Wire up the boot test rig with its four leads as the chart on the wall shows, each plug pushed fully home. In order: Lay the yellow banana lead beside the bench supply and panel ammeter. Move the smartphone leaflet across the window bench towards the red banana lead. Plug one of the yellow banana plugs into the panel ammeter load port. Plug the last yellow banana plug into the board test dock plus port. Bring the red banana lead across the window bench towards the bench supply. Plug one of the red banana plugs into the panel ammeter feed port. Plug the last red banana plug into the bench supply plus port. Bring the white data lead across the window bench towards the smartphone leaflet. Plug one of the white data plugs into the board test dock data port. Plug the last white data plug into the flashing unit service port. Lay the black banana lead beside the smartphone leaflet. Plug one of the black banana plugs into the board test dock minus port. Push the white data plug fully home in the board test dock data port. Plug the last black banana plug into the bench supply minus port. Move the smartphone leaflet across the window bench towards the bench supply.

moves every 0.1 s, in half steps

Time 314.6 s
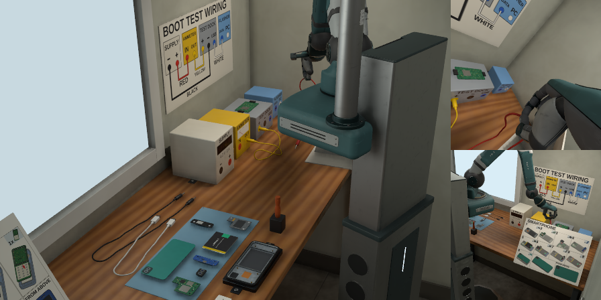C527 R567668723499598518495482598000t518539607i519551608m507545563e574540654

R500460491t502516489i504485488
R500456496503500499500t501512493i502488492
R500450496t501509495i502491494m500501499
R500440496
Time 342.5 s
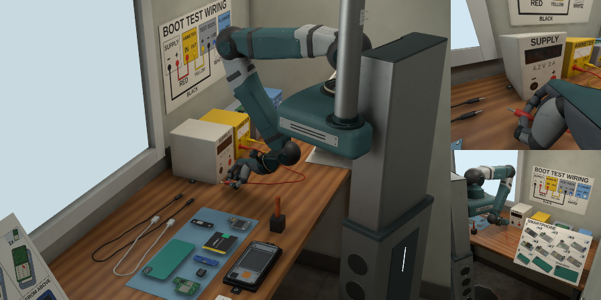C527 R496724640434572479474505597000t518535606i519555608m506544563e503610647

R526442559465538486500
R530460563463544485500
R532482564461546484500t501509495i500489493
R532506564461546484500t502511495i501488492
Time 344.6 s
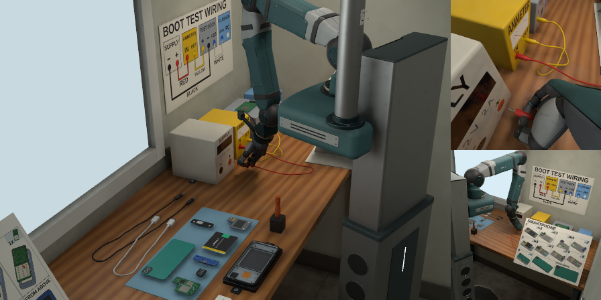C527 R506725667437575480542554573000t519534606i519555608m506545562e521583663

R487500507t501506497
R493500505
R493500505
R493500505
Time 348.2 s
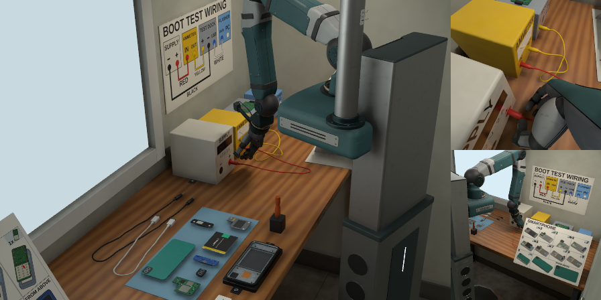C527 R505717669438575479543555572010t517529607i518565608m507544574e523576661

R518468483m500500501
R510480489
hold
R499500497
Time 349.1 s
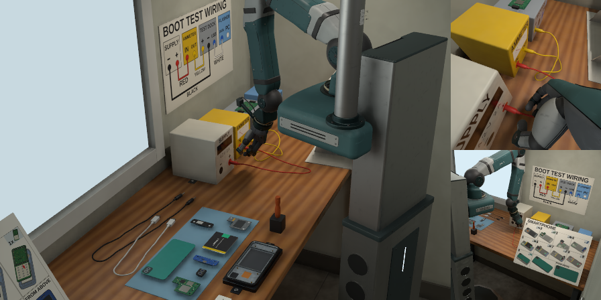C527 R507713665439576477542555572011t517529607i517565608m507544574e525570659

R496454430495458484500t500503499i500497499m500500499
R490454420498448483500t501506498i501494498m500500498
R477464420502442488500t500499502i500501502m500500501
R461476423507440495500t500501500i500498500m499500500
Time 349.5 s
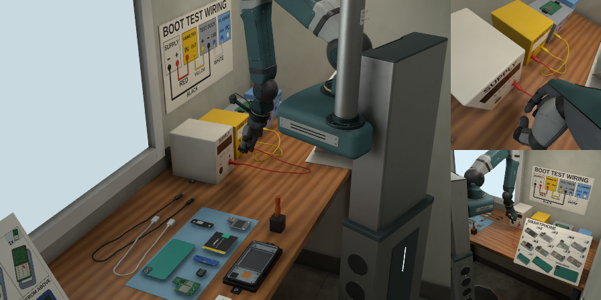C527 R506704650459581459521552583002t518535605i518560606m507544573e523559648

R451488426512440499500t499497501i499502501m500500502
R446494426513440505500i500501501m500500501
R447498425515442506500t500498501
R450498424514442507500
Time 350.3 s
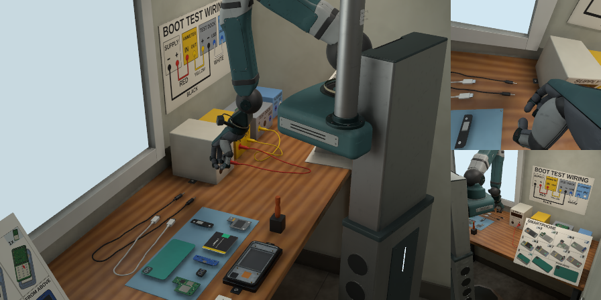C527 R489702620492590457446533578006t518532607i518562608m506544574e510559623

R469498409515442510500
R470498407515442510500
R470498407517442511500
R464498409517442511500
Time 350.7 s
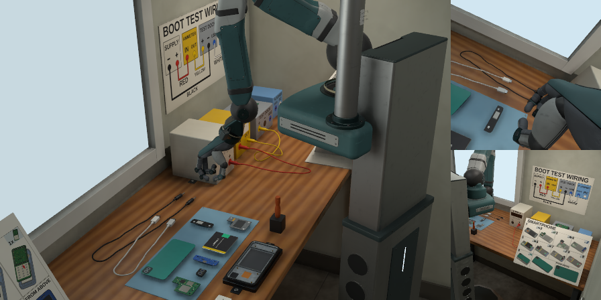C527 R484702603502594466417520552006t518532607i518562608m506544574e506560609

R456498411517442511500
R446498413519444510500
R439498414519444510500
R436498412519444510500
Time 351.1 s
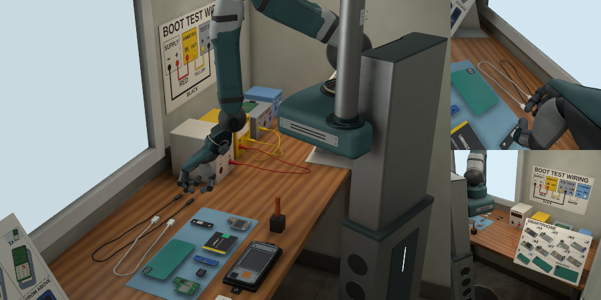C527 R473702587506598481402509516006t518532607i518562608m506544574e506560596

R436498407521444511500
R440498403520444513500
R445498399520444513500
R449500396522446514500
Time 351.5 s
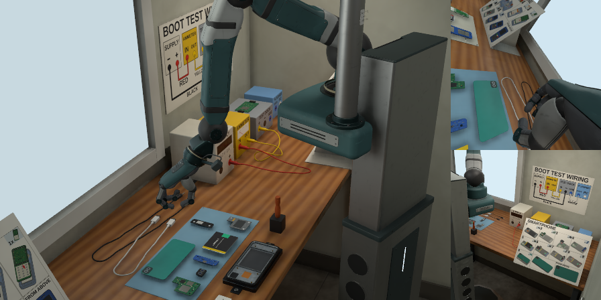C527 R461702569502600499403502477006t518532607i518562608m506544574e506563584

R445506394521446516500
R439514398521448516500
R426532418519458515500
R414548441515470515500
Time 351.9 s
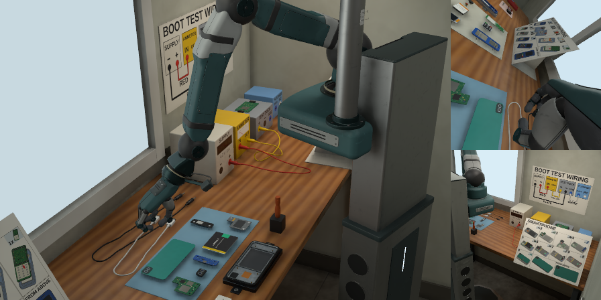C527 R447705550490599513417499444006t518532607i518562608m506544574e505571574

R413558468510482512500
R419556487509490509500
R431548498506494506500
R448536500504496505500
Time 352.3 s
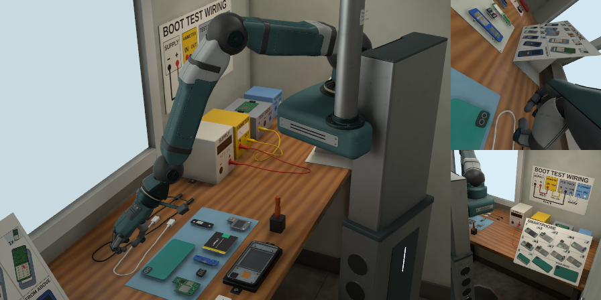C527 R430716545483597519423499436006t518532607i518562608m506544574e499587572

R470520500503498504500
hold
R499500502
R501500503
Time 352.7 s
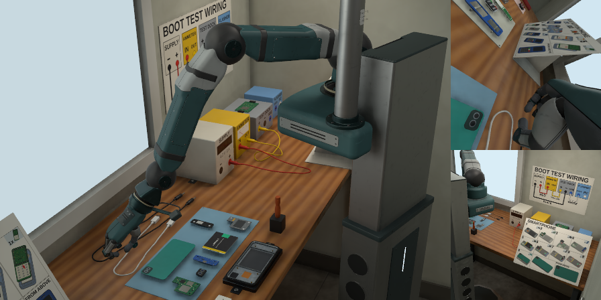C527 R426718545481596520424498435006t518532607i518562608m506544574e498592573

hold
hold
R499500502
hold
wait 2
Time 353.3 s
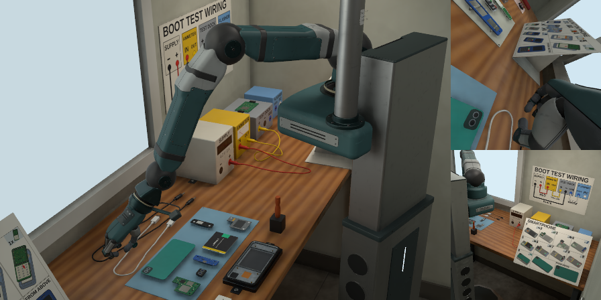C527 R426719546481596520424498435006t518532607i518562608m506544574e498592573

R487522495
R476546490
R474558489
R478554491
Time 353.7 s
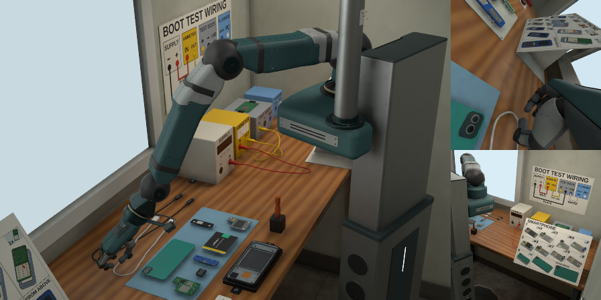C527 R422727544481596520424499435006t518532607i518562608m506544574e497601572

R489544494
R496532498t500505500i500495500
R500518500
R500506500i500495500
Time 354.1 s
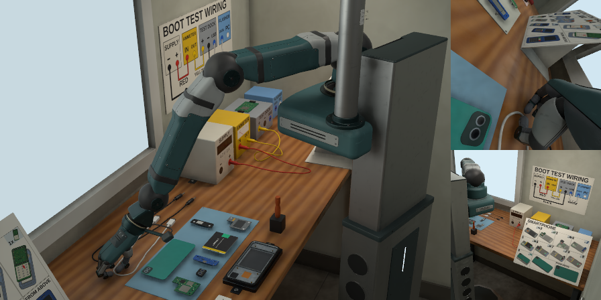C527 R421733543481596520424498435001t518535606i518559608m506544574e497609572

Ri501495500
Rt500501500
Rt500501500i500495500
Rt500498500i500500501
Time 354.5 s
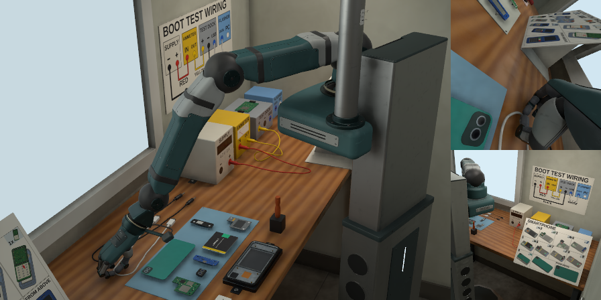C527 R421733543481596519424498435000t517537606i519553607m506544574e497609572

R502504501t501505497i501495497m500500498
Rt502512493i503489493m500500497
Rt502516491i503486491m500500497
Rm500500497
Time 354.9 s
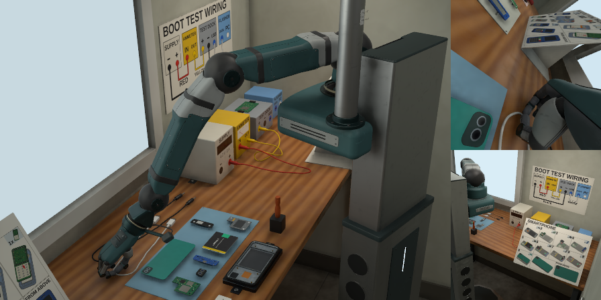C527 R421733543481596519424498435000t518539605i519552606m507544571e497609572

R502494501t502515491i503486492m500500497
R502486501i503486491m500500497
R499468502t502514492i503487492m500500497
R503452504t501511494i502490494m500500497
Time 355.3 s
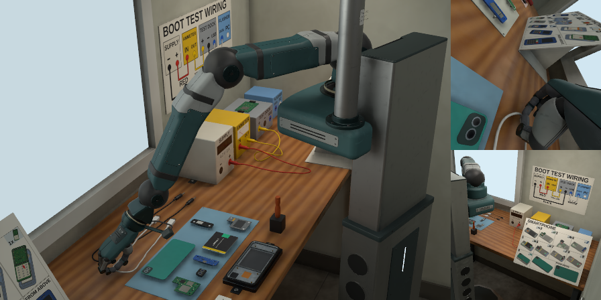C527 R421729543481596520424498435000t518539606i519551607m507544567e497606572

R508438511t501508496i501493496m500500497
R514428521501502503500m500500497
R522410532t501510494i501491494m500500497
R527394544499506502500t500513492i498490493m500501498
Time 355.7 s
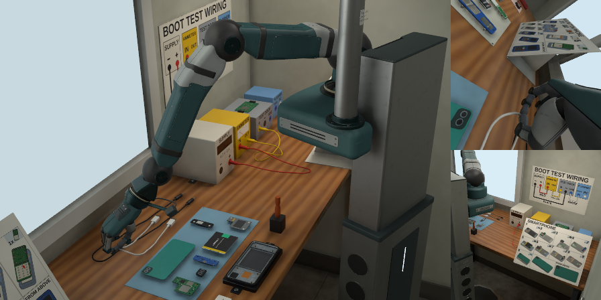C527 R424712548479596520423497436000t519538607i521551608m507544564e498590574

R531390562498510504500t500514492i499489492
R533398579498512504500t502516490i502487490m500501499
R535414596499514502500t502517489i503485489
R536430607499518502500t503518488
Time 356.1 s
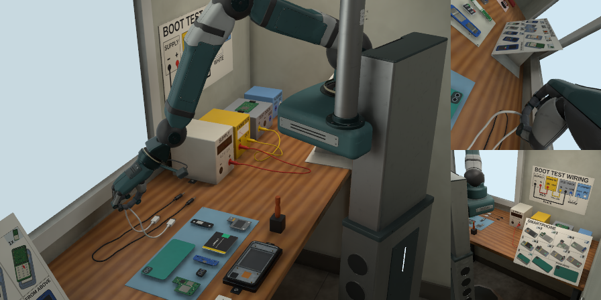C527 R431693564478595520418493443000t517539607i519551608m507545563e504568582

R539440618499520502500
R543446620501520503500
R548448616501520503500i504484488
R549450609501520503500
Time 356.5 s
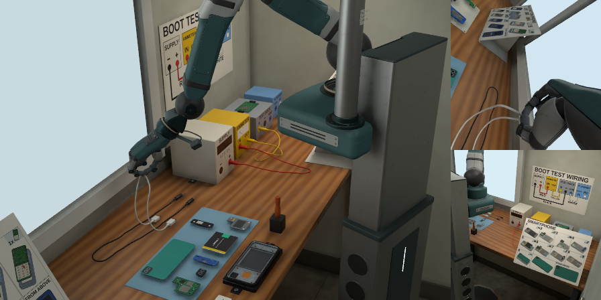C527 R439683584479595523412491454000t517539607i519551608m507545562e511554594

R545450594501518503500
R538450574501514503500
R527452552501510503500
R518456534501508503500
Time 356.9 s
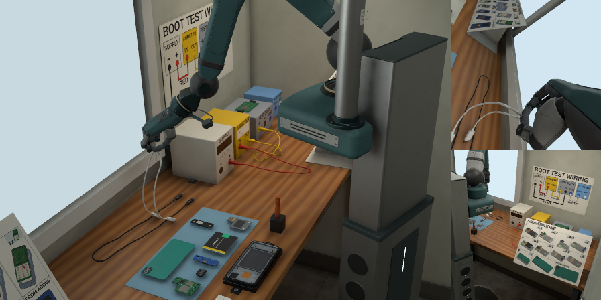C527 R447671599479594525407488464000t517539607i519550608m507545562e519544601

R509460521t502517489i503486489
R502460513t502513492i503489492
R503456508501502503500t502509495i502492495
R503450506
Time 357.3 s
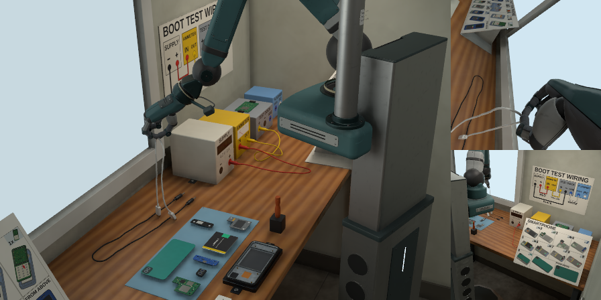C527 R448663601477594525407487465000t517539607i519551608m507545562e526539602

R502442505
R501440503
R499458502
R500484500500500500500
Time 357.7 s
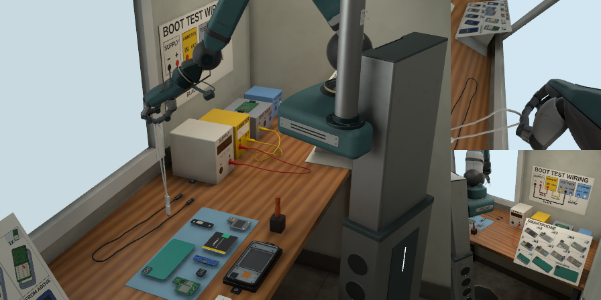C527 R449653602477594525407487466000t517539607i519551608m507545562e535533602

hold
hold
hold
hold
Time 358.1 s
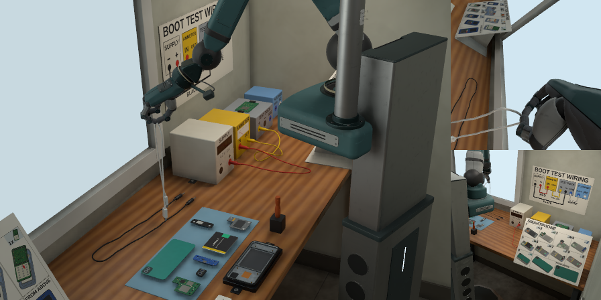C527 R448653602477594525407487466000t517539607i519551608m507545562e535533602

R502500501
R511500506
R522498509500502500500
R535498514502502496500
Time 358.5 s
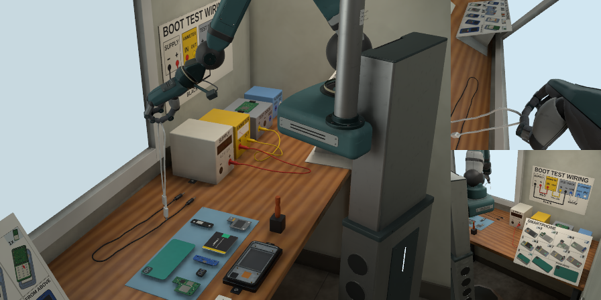C527 R451653603477594526407487466000t517539607i519551608m507545562e536532603

R546496520502502492500
R553494528505502487500
R558494535506502480500
R563500544508500472500t502510494i502491494
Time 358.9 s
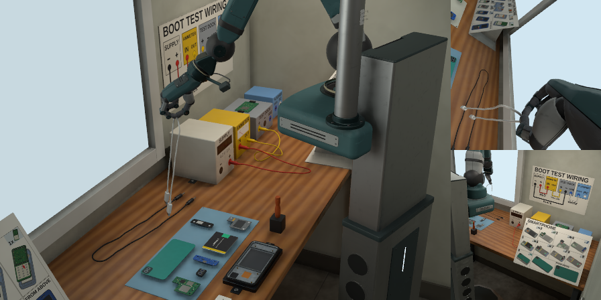C527 R463652609488595529406498467000t517539607i519551608m507545562e544529604

R565510552509500466500t502512493i503490493
R575530560507500461500t502514492i503488492
R584550564506500458500t502515490i503487490
R588566565505498457500t503517489i504485489
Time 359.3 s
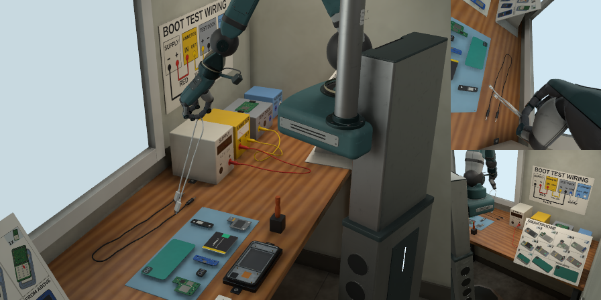C527 R477658619510594533408521467000t517539607i519550608m507545562e546528607

R588574565503498456500t503518488i504484488
R588574565500498457500
R588568565496498457500t503519487
R593562563494500460500
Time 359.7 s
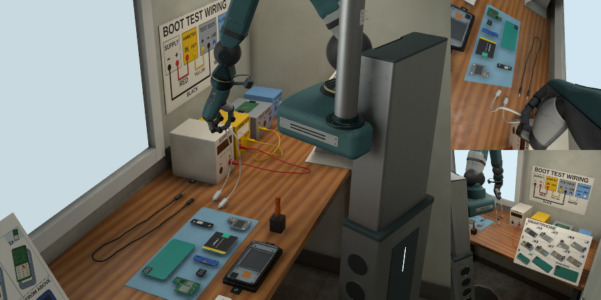C527 R498673632539586533420550465000t517539607i519550608m507545562e537533615

R599558561490500463500
R606556556489500469500
R611556552487502473500
R611554547486506479500
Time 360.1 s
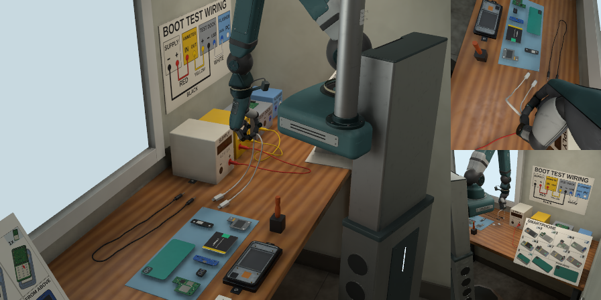C527 R521684643557578526432562461000t517539608i519550608m507545562e531540628

R607554545486510484500
R604562543489516490500
R598572541493522496500
R586584534499526502500
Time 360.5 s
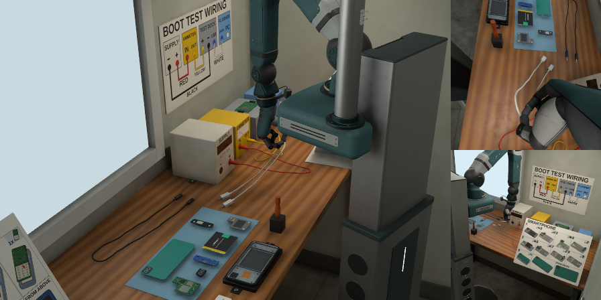C527 R542698652564576513431564466000t517539608i519550608m507545562e533550649

R573594529504528505500
R560602523511528508500
R551604520519526512500
R540600514521522511500
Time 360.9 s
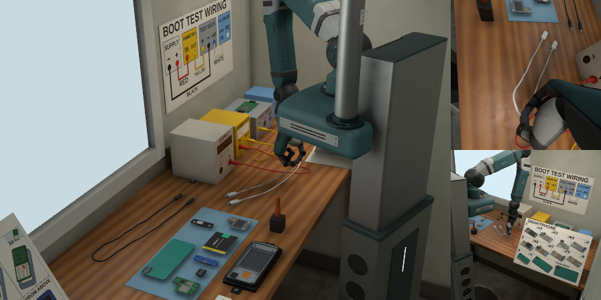C527 R555718656561579507422561485000t517539607i519550608m507545562e538569668

R530590511519518510500
R520566509516512508500
R515542506514508507500
R507520504
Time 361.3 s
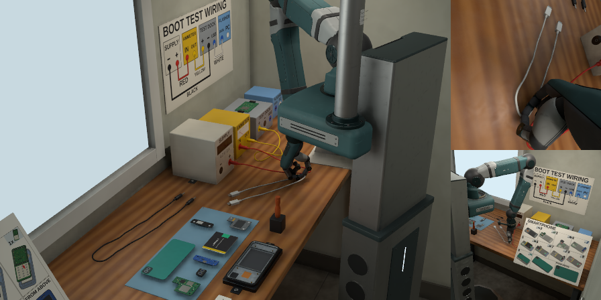C527 R558730658558581510419558497000t517539607i519550608m507545562e542585677

R500508500504500502500t502515490i503487490
Rt502513492i502490492
Rt502515491i502489492
Rt503516490i503488491
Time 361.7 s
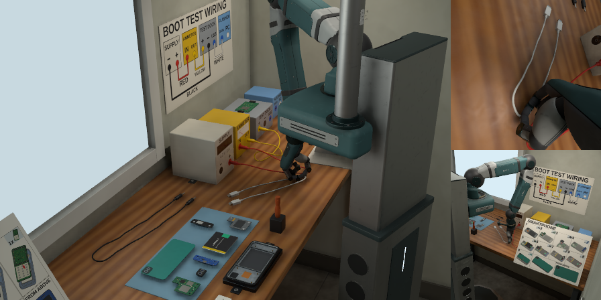C527 R558730658557581511418558498000t518539608i520549607m507545562e542585677

Rt503518488i503487489
Ri503486489
Rt502513492i502492493m500500502
Rt501501496i500504498m500499507
Rt500493500i498513500m500500507
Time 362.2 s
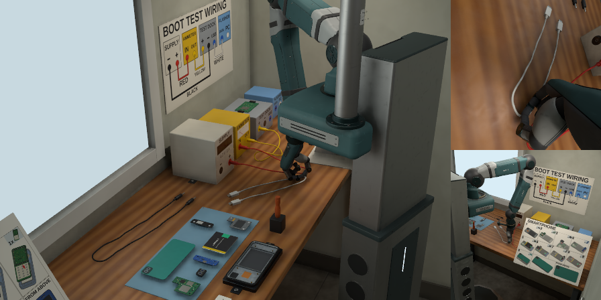C527 R558730658557581511418558498000t518539607i520549607m507544565e542586677

Rt500491501i498514501m499499509
Ri498515503
Rt500497499i497515504
Rt500500499i497516505
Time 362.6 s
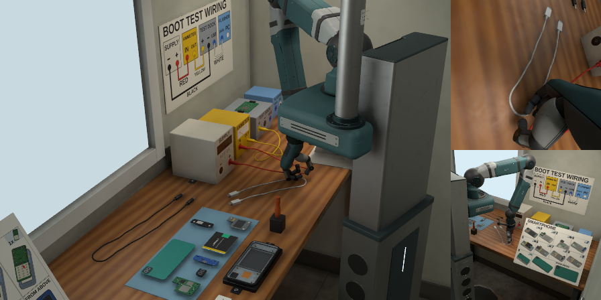C527 R558730657557581511418558498003t517531607i519555604m506543574e541585677

R501502503t500499499i497518505m500500501
R503480504496498498500i497519506
R503456504491498495500t500497500i497520505
R505436503488500493500i498509502
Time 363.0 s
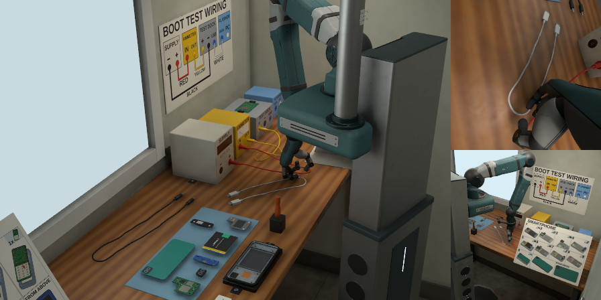C527 R558727658557581511419558497012t517530606i517571609m506543574e542580676

R504428502488502493500i501495499
R502450501i501490499
R500482500496500498500i501491499
R500498500
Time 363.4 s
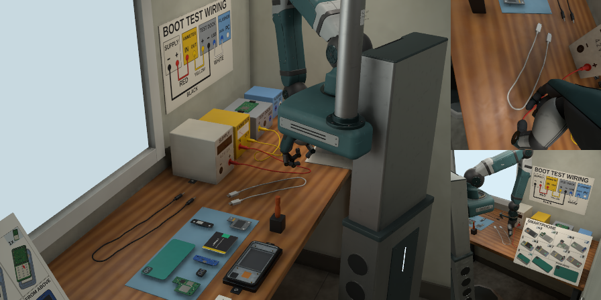C527 R558716658560580505420560493012t517528606i517567608m506543574e545569672

hold
R496498500502502501500t500498500i500501499
R473492499505518503500
R448482500510534507500
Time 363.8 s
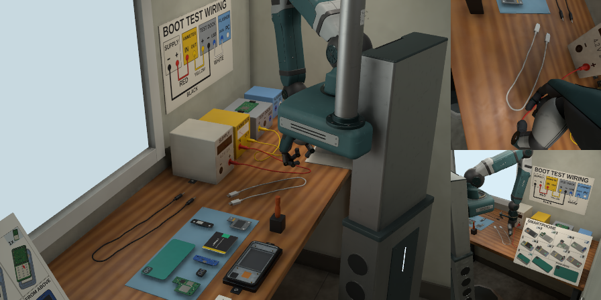C527 R556715658560580503420560498013t517527607i517567608m506543574e543568670

R429478497512546511500
R423478491513552514500
R420482489511554517500
R419486487509554521500
